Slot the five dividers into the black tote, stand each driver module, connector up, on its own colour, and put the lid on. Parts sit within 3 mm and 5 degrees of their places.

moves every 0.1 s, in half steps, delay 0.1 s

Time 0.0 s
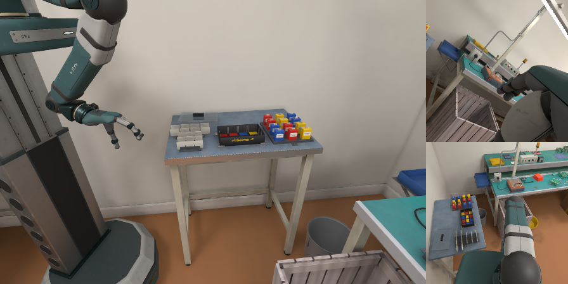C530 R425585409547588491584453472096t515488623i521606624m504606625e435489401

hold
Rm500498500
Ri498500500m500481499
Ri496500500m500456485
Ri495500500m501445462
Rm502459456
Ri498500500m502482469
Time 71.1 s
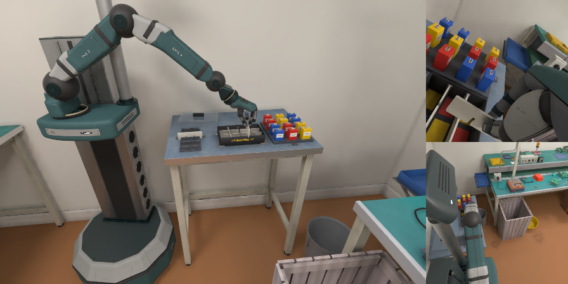C530 R532600466509599513599493486000t515539624i516552626m507544564e426500457

R482512543496488505500
R480512543496488505500
R480510540498490504500
R489506526500494503500
R496504511
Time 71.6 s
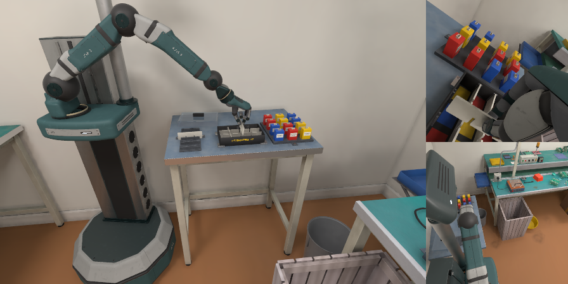C530 R527603476504599511600496495000t515539624i516552626m507544564e426500461

R500510503
R500516500
R500512500
hold
hold
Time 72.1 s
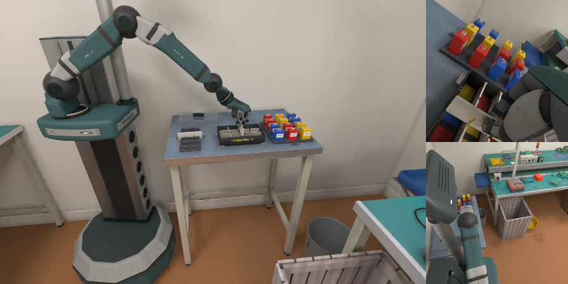C530 R527606476504599511600497495000t515539624i516552626m507544564e426501461

hold
hold
hold
R500498500
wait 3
R496500498500498493500
R493502498500498487500
R494506499500500490500
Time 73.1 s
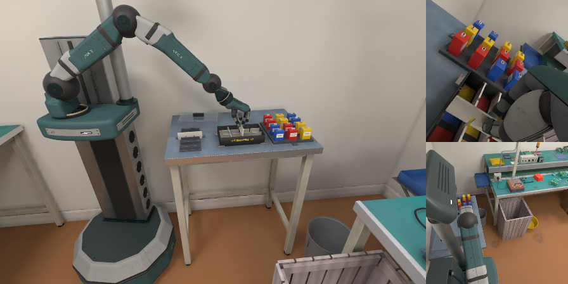C530 R526606475510599511599491496000t515539624i516552626m507544564e426500461

R499510498
R500512500
R500510500
R500506500
R500502500
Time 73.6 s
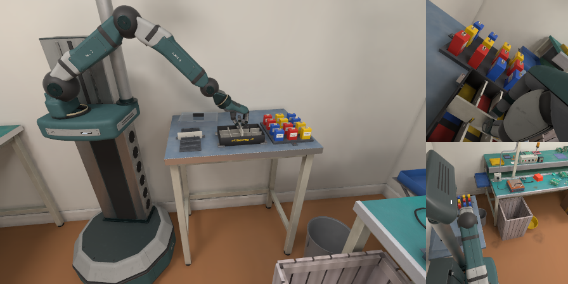C530 R527608475510599511599490496000t516539624i516552626m507544564e427501461

hold
hold
R498512501500500497500
R498522501499498496500
R498526501499498496500
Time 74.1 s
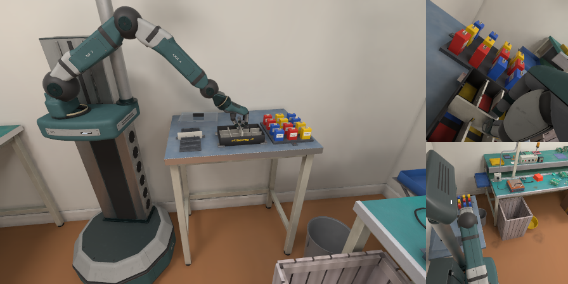C530 R526611476512599511599489496000t515539624i516552626m507544564e427502461

R500524500
R499520498
R500512500
R500506500
hold
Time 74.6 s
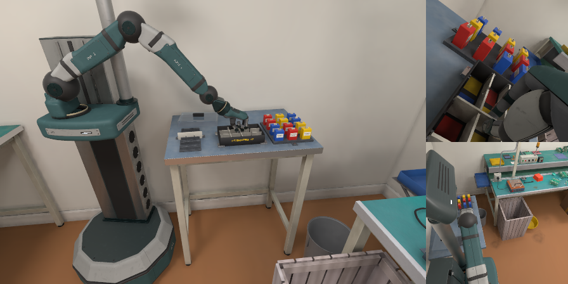C530 R526615476513599511599488497000t515539624i516552626m507544564e429505461

hold
Rt500505499i501495499
Rt500502500i500498500
Rt500499500i500501500
Rt500497500i499503500
Rt500495500i499506500
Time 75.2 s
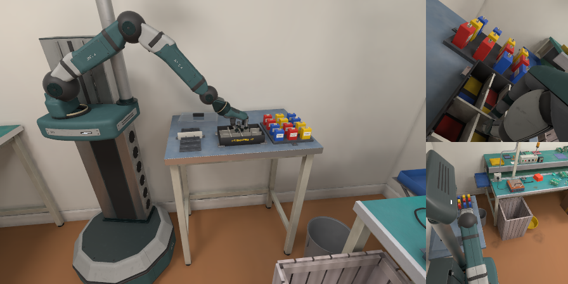C530 R527615476513599511599488497000t515536624i517552626m507544564e429505461

Rt500494500i498515501m500499504
Rt500496500i498517500m500500506
Rt500499500i499506498m500500506
Rt500501500i500499499m500500502
Rm500500502
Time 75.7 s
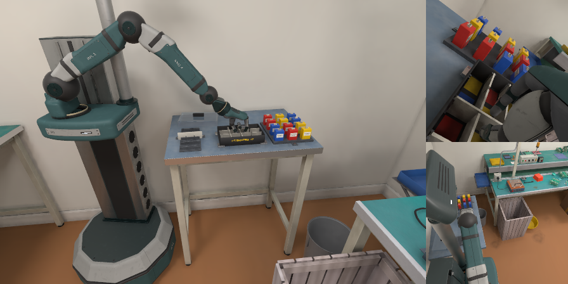C530 R527615476513599511599488497007t515532624i515564625m507544571e429505461

Ri500497500m500500502
R500496500
R497488500m499500502
R488462494m499500502
R475440486500502500500
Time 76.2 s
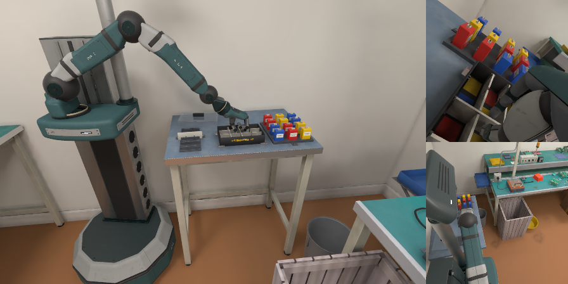C530 R526612475513599511599488497005t515532624i515561626m506543573e427502461

R450452473500504500500m500500501
R428480461500506503500
R418496454500506503500
R417500452500508503500
R415500453500508503500
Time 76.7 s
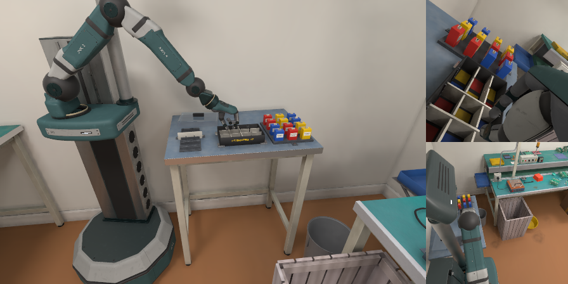C530 R510605466513599510599488492005t515532624i515561626m506543574e416489457

R417500452498508504500
R417500452498508504500
R416500451500510503500
R416498451500510503500
R421498454500510503500
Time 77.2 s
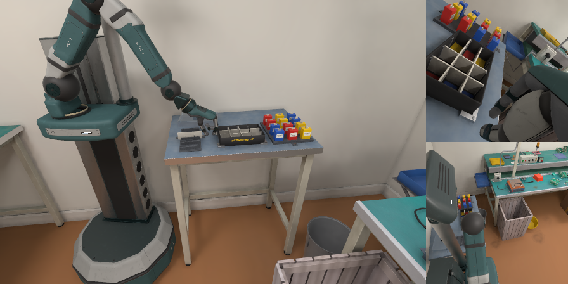C530 R485605453512599508598490483005t515532624i515561626m506543574e406480452

R451500472500506503500
R483502488
hold
hold
hold
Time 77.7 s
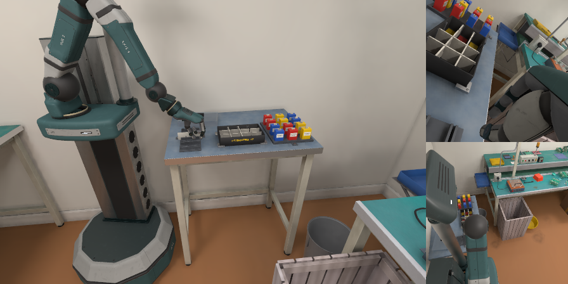C530 R479605449511599508598491480005t515532624i515561626m506543574e403478451

hold
B501500501
B504500506
B509500512
B514500519
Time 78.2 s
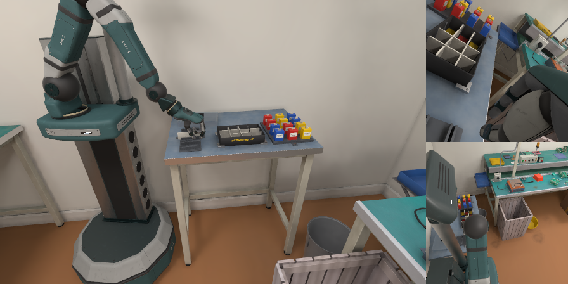C530 R479605450511599508598491482005t515532624i515561626m506543574e403478450

B518500524
B522501531
B527501537
R500500503 B531501541
B535501546
